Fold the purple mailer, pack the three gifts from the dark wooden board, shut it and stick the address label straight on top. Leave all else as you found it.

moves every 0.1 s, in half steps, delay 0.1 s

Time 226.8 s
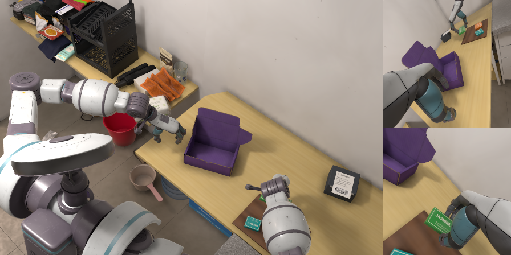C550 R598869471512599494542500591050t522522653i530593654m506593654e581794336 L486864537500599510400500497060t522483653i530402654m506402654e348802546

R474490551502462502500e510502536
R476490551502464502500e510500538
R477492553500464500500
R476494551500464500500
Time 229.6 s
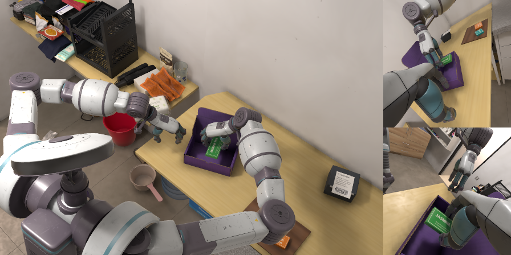C550 R539865533504599511405500531050t522522653i530593654m506592654e577809412 L486863537500599510400500497060t522483653i530402654m506402654e348802546

R500504500
R500518502
R502532504
R500544502
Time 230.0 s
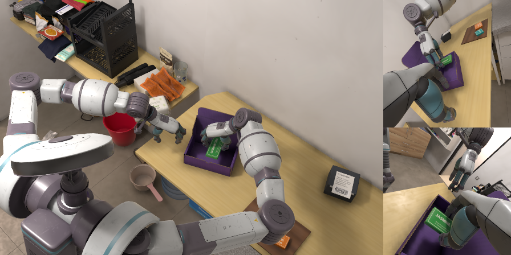C550 R539867533504599511405500531050t522522653i530593654m506592654e577809412 L486864537500599510400500497060t522483653i530402654m506402654e348802546

R500548502
R500550500502500498500
R500550500e494516500
R500548498
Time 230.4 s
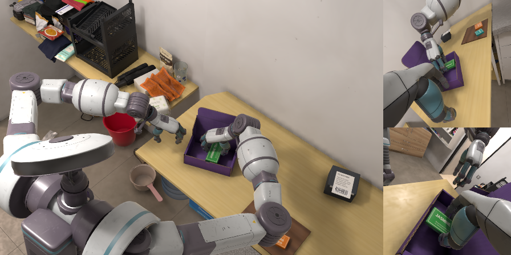C550 R539877533504599512405500531050t522522653i530593654m506592654e575814413 L486864537500599510400500497060t522483653i530402654m506402654e348802546

R500542500500500500500
R500534500
R500524500
R500514500
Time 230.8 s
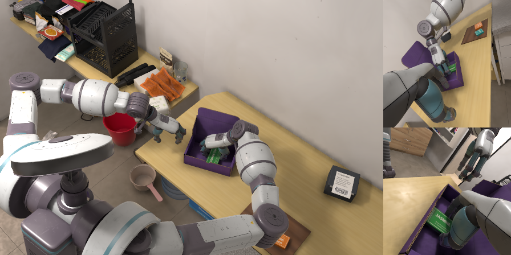C550 R539886533504599511405500531050t522522653i530593654m506592654e574818413 L486864537500599510400500497060t522483653i530402654m506402654e348802546

R500514500
hold
hold
hold
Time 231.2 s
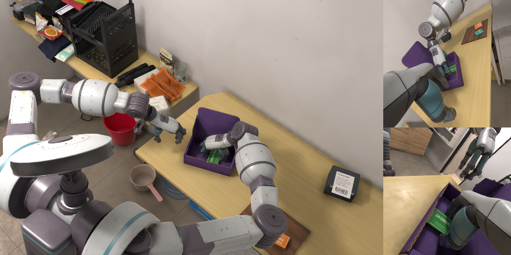C550 R539887533504599512405500531050t522522653i530592654m506592654e573819413 L486863537500599510400500497060t522483653i530402654m506402654e348801546

hold
R502504500t500507500i500496500m500497500
R502500498t500502500i500499500m500499500
Rt500499500i500501500m500501500
R500500500
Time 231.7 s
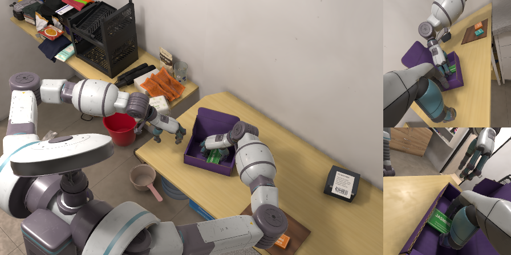C550 R539887533504599512405500531051t522521653i530593654m506592655e573819413 L486864537500599510400500497060t522483653i530402654m506402654e348802546

Ri500501500m500501500
Rt500499500i500501500m500501500
Rt500497500i500504500m500503500
Rt500496500i500504500m500504500
Rt500498500i500504500m500503500
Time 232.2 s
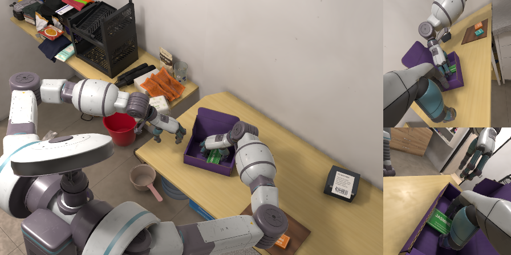C550 R539887533504599511405500531055t522519653i530595654m506594655e573819413 L486864537500599510400500497060t522483653i530402654m506402654e348801546

R500498500t501500500i500501500m500501500
R500484500t500498500i500503500m500504500
R500466500t500494500i500507500m500508500
R500442500e512470499
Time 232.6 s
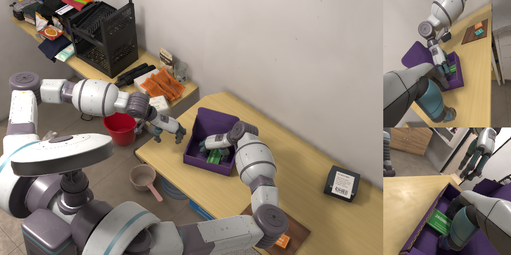C550 R539886533504599511405500531061t522517653i530598654m506598655e573819413 L486864537500599510400500497060t522483653i530402654m506402654e348802546

R500426500e514462499
R504418500e514460497
R510420496500504500500e514464491
R531442484500518500500e518472467
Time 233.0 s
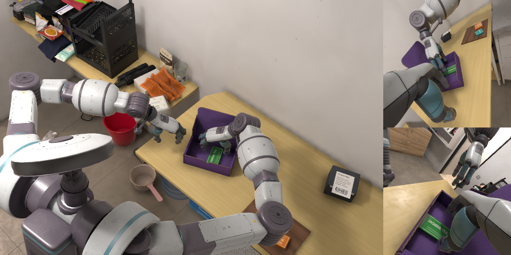C550 R539872533504599512405500531073t522511653i530605654m506605655e576812413 L486863537500599510400500497060t522483653i530402654m506402654e348802546

R555464473498530502500t500499500e523478445
R570484465500536502500
R572492464500538500500
R572498466500540500500
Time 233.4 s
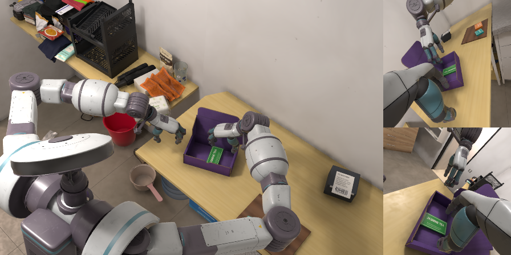C550 R549863529506599510412500548074t522511653i530605654m506605655e581807403 L486864537500599510400500497060t522483653i530402654m506402654e348802546

R570498467500538500500
R568498465500538500500e513482433
R566498461500538500500e513480433
R564500453502538498500e511482427
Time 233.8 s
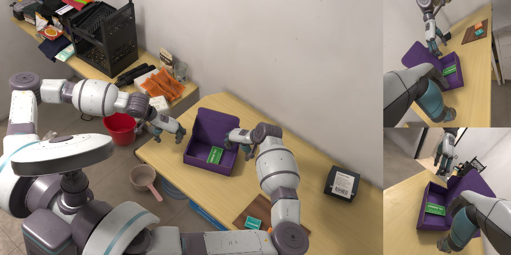C550 R564862521508599508429500570074t522511653i530605654m506605655e584804389 L486864537500599510400500497060t522483653i530402654m506402654e348802546

R557506443500538500500e508486424
R549502434500538500500
R542506426500538500500
R534512414500538498500
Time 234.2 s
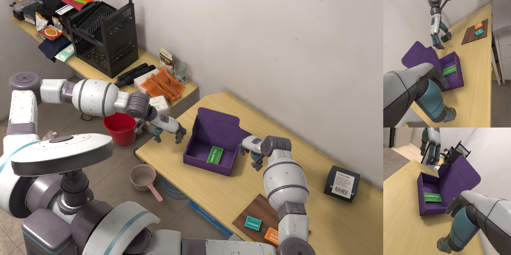C550 R577862510511599506452500587074t522511653i530605654m506605655e586800373 L486863537500599510400500497060t522483653i530402654m506402654e348801546

R530510408500538498500
R527510405500538500500
R527512403500538500500
R527510403500538500500
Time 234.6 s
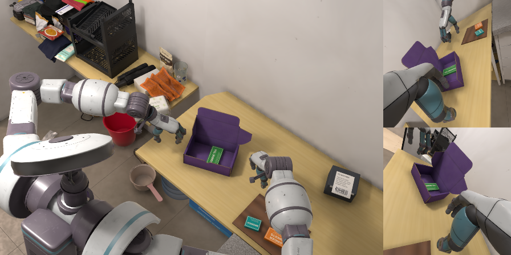C550 R584864491512599502478500598074t522511653i530605654m506605655e585797353 L486863537500599510400500497060t522483653i530402654m506402654e348802546

R527510403500538500500
R527510403500538500500
R527512403500538500500
R527512405498538500500
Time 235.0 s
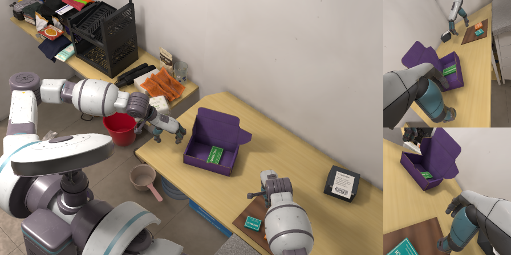C550 R590867470513599500506500600074t522511653i530605654m506605655e580791333 L486864537500599510400500497060t522483653i530402654m506402654e348802546

R527512405498538500500
R527512403500540500500
R528512407500538500500
R522508423500530500500
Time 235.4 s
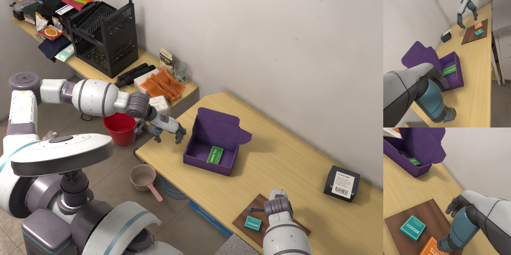C550 R596869450512599496534500594074t522511653i530605654m506605655e574784317 L486864537500599510400500497060t522483653i530402654m506402654e348802546

R515506443498522500500
R509504472498512500500
hold
hold
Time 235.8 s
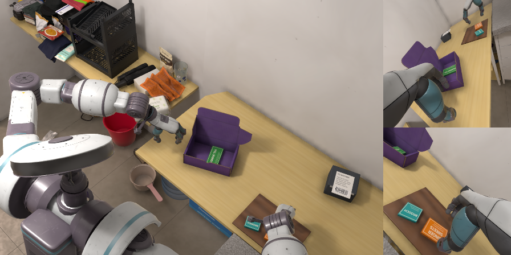C550 R599870437511599494549500587074t522511653i530605654m506605655e569779309 L486863537500599510400500497060t522483653i530402654m506402654e348802546

hold
R500524496t500502500i500499501m500498500
R498548492500502500500t500505500i500497501m500499500
R498556492t500502500i500499500m500499500
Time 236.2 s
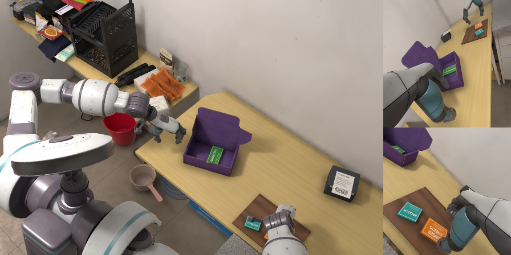C550 R599872437511599494549500587074t522511653i530605654m506605655e570779309 L486863537500599510400500497060t522483653i530402654m506402654e348801546

R500544496
R500534498
R498528500
R500522500
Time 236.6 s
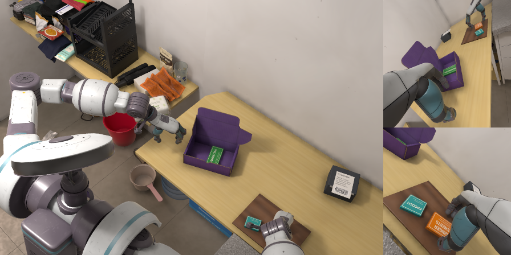C550 R599882436510599494550500587071t522513653i530604654m506604655e571782311 L486864537500599510400500497060t522483653i530402654m506402654e348802546

R500520500
R500514500
hold
hold
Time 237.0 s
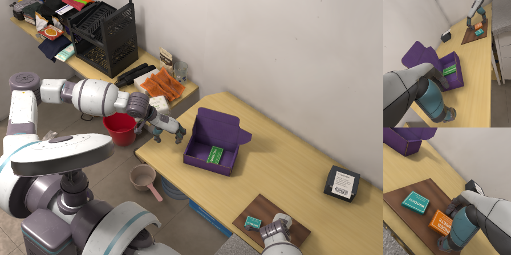C550 R599886436511599494550500587071t522513653i530603654m506604655e571783312 L486864537500599510400500497060t522483653i530402654m506402654e348802546

Rt500502500i500498500m500498500
Rt500505500i500494500m500495500
Rm500495500
Rt500504500m500495500
Rt499504500i500495500m500495500
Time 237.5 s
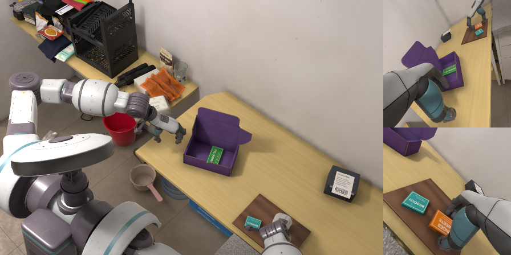C550 R599886436511599494550500587064t522516653i530600654m506600655e571783312 L486864537500599510400500497060t522483653i530402654m506402654e348802546

Ri500495500m500495500
Rt500504500m500495500
Rt500504500i500496500m500495500
Ri500495500m500495500
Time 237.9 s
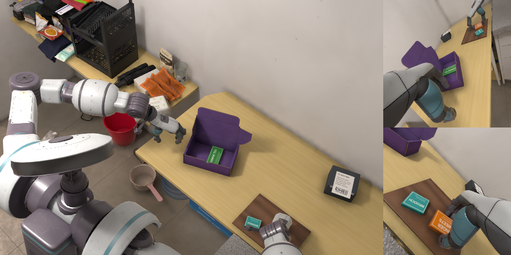C550 R599886436511599494550500587055t521520653i530596654m506595655e571783312 L486864537500599510400500497060t522483653i530402654m506402654e348802546

Rt500499500m500500499
Ri500496500
Rt500502500i500500501m500498499
Rt500507500i500498500m500496500
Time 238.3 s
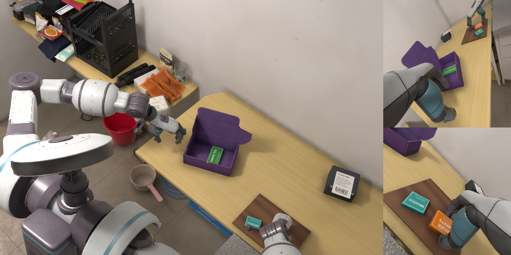C550 R599886436511599494550500587054t521519653i530593654m506594654e571783312 L486864537500599510400500497060t522483653i530402654m506402654e348802546

Rt501510499i500496500m500495500
Rt501511499i500495499
Ri500494499m500495499
Ri500493499m500494499
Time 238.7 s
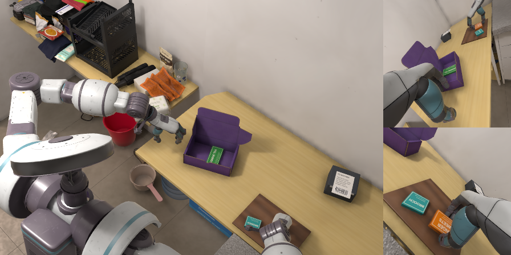C550 R599886436511599494550500587051t522522653i530593655m506592655e571783312 L486864537500599510400500497060t522483653i530402654m506402654e348802546

Ri500494499
hold
R500500500
R500486500
R500466500
R498440506500496500500
R495428518500492500500
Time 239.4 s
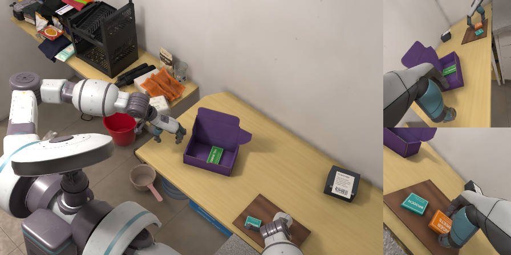C550 R599883436511599494550500587051t522521653i530592654m506592655e571782311 L486864537500599510400500497060t522483653i530402654m506402654e348802546

R488438547500482500500t499511499
R479460573500470500500
R476478587498464500500
R476484591500462500500e531530563
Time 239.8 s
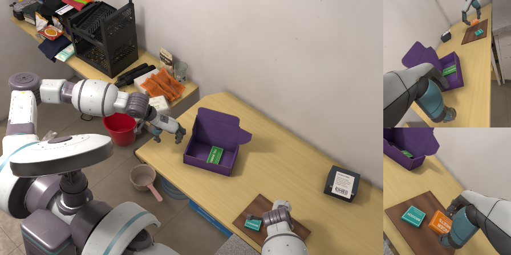C550 R596871445512599495538500592050t521521654i530592654m506591655e572782314 L486863537500599510400500497060t522483653i530402654m506402654e348802546

R474490591500462502500
R474488593502460502500
R472488593500460500500
R476488589500462500500
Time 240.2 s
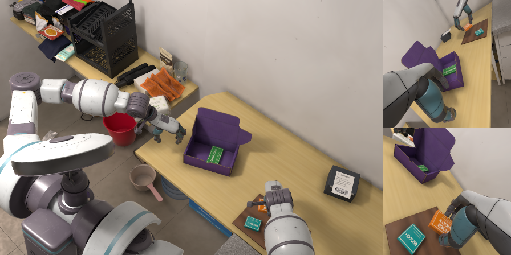C550 R591868464512599498511500599050t521521654i530592654m506592655e579789328 L486863537500599510400500497060t522483653i530402654m506402654e348802546

R474488591502462500500
R476490589502462500500
R474490589500462500500e518520591
R476488589500462500500e517516595
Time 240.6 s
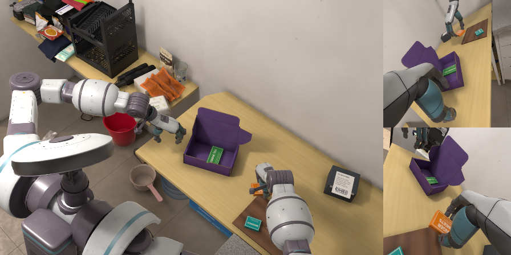C550 R585866483512599502483500599050t521521654i530592654m506592655e583795345 L486864537500599510400500497060t522483653i530402654m506402654e348802546

R474490591500462500500
R472494587500462500500
R468490584502462500500
R462490578502462500500
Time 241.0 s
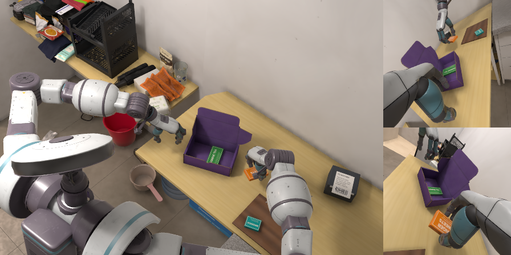C550 R580864502511599505456501590050t521521654i530592654m506592655e586799365 L486864537499599510400500497060t522483653i530402654m506402654e348802546

R449498569500462500500
R441500561500462500500e492512584
R432502551500462500500e490510577
R426504546500462500500e487512573
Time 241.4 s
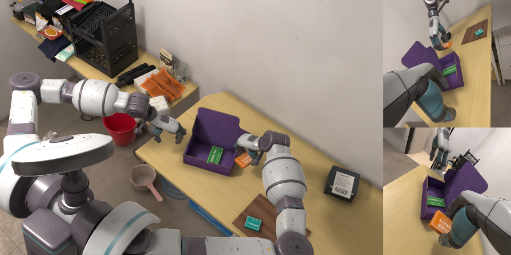C550 R570863517509599508433500574050t521521654i530592654m506592655e585803384 L486864537499599510400500497060t522483653i530402654m506402654e348802546

R420510540500464500500e485516571
R418508540500464500500e483514573
R418504540500462500500e480512575
R420506538500462500500e476514575
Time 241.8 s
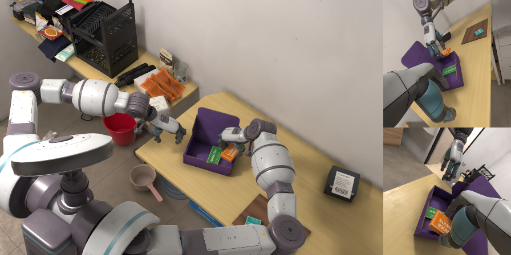C550 R553864526507599511415500553050t521521654i530592654m506592655e582806399 L486864537500599510400500497060t522483653i530402654m506402654e348802546

R433506531500470500500e479512563
R453504522498478500500e484506547
R475502511
R492498504500496502500
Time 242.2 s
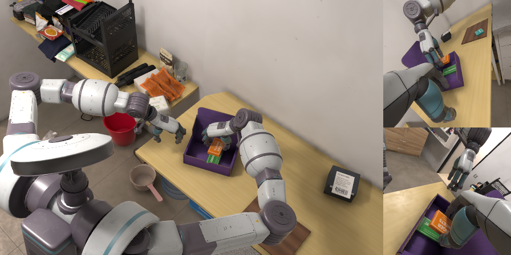C550 R539865533505599511406501533050t521521654i530592654m506592655e577808412 L486864537500599510400500497060t522483653i530402654m506402654e348802546

hold
hold
R502516502
R504534504
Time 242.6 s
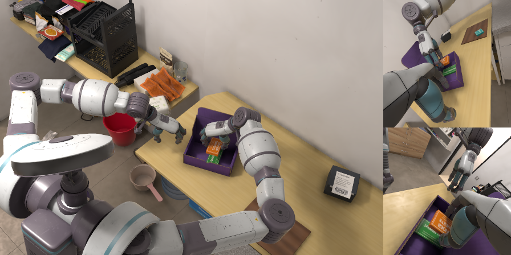C550 R538865533504599511405500531050t521521654i530592654m506592655e577809413 L486864537500599510400500497060t522483653i530402654m506402654e348802546

R504550502
R502552502
R500552500
R500548500e494516500
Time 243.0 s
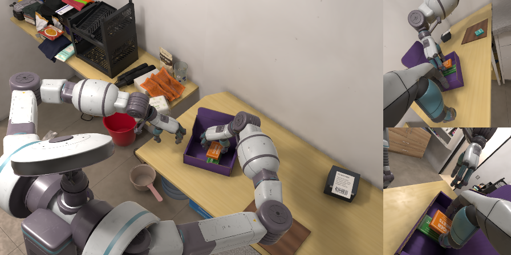C550 R539874534503599511405500531050t521521654i530592654m506592655e575813413 L486864537500599510400500497060t522483653i530402654m506402654e348802546

R500538498
R502524500502500498500
R500518500
R500514500
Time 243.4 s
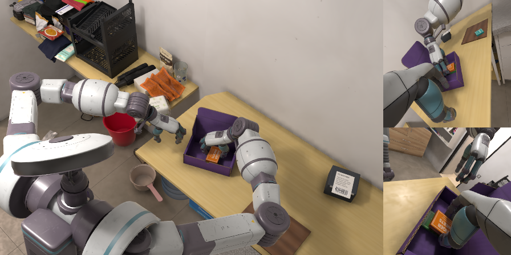C550 R539882534504599512405500531050t521521654i530592654m506592655e574816414 L486863537500599510400500497060t522483653i530402654m506402654e348802546

R500510500
hold
hold
hold
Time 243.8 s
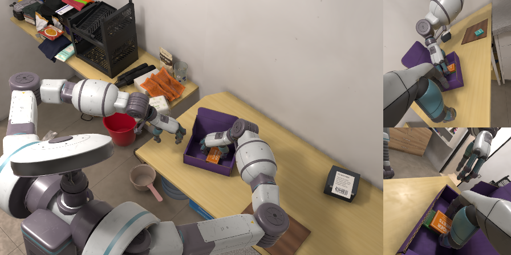C550 R539884534504599512405500531050t521521654i530592654m505591655e574817413 L486864537500599510400500497060t522483653i530402654m506402654e348802546

R500502498t500505499i500498500m500498499
R500500498t499500500i500499500m500499500
R500500500t500499500i500501500m500501500
hold
Rt500499500i500501500m500501500
Ri500502500m500501500
Rt500496500i500504500m500504500
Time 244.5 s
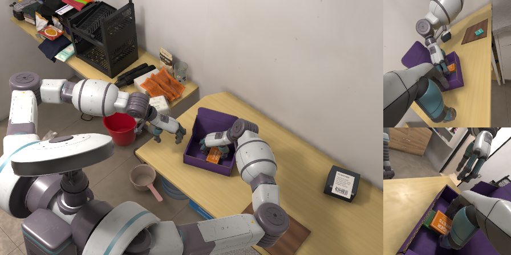C550 R539883534504599512405500531054t521519654i530594654m505593655e574817413 L486864537500599510400500497060t522483653i530402654m506402654e348802546

Rt500497500
R500498500t501500500i500501500
R500486500t501499500i500503500m500504500
R500468500t500496500i500506500m500507500
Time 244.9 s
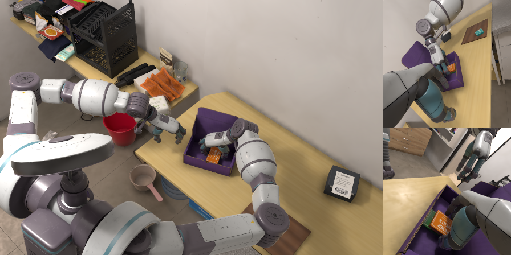C550 R539883534504599512405500531060t521517654i530597654m505597655e574817413 L486864537500599510400500497060t522483653i530402654m506402654e348802546

R500444500t500492500i500510500m500509500
R502428500e510464500
R512422493e514458495
R527428487e515462485
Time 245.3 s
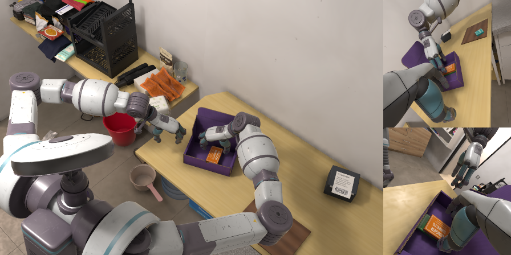C550 R539871534504599512405500531076t521510654i530606654m505606655e576812413 L486863537500599510400500497060t522483653i530402654m506402654e348802546

R557456471498502502500e519478469
R584478458e518486455
R600494451500502500500e518492449
R602494449500504500500e516490449
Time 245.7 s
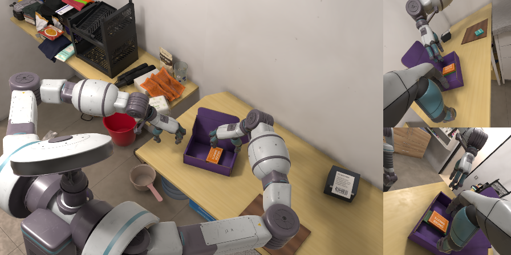C550 R552862527504599512405500532077t521509654i530607654m505606655e579807407 L486864537500599510400500497060t522483653i530402654m506402654e348802546

R593500441e515492447
R585500434e515492441
R566504421500502498500e514492425
R548508406e514492411
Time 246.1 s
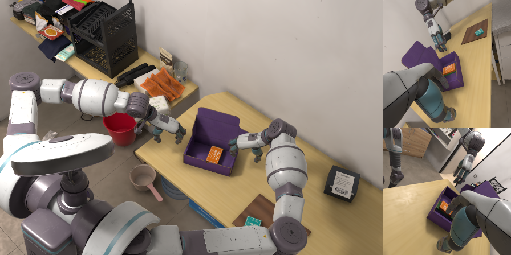C550 R572862514504599512406500534077t521509654i530607654m505606655e583805395 L486864537500599510400500497060t522483653i530402654m506402654e348802546

R525510395e511492399
R509516389e507494396
R501516390e501490396
R499514390498500502500e497484396
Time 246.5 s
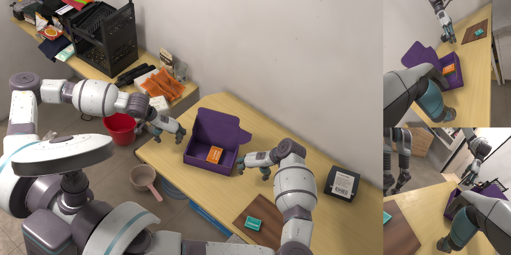C550 R576865492505599512406501534077t521509654i530607654m505606655e585803374 L486864537500599510400500497060t522483653i530402654m506402654e348802546

R499514392
R499518390
R499514390
R499512392
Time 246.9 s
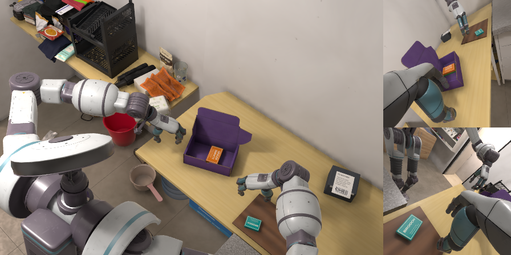C550 R576868469505599512406500535077t521509654i530607654m505606655e584800352 L486864537500599510400500497060t522483653i530402654m506402654e348802546

R498512410
R499510434
R500506466
hold
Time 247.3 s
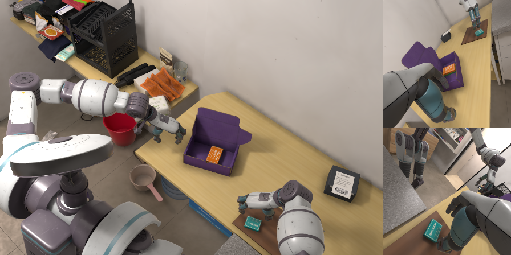C550 R576870452505599512406500535077t521509654i530607654m505606655e580795335 L486863537500599510400500497060t522483653i530402654m506402654e348801546

R500500502
hold
hold
hold
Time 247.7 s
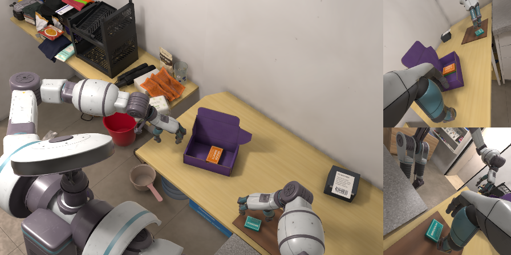C550 R576870452504599511406500534077t521509654i530607654m505606655e580794334 L486864537500599510400500497060t522483653i530402654m506402654e348801546

hold
R500500500
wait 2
R498524498i500499500
R498548498t500501499
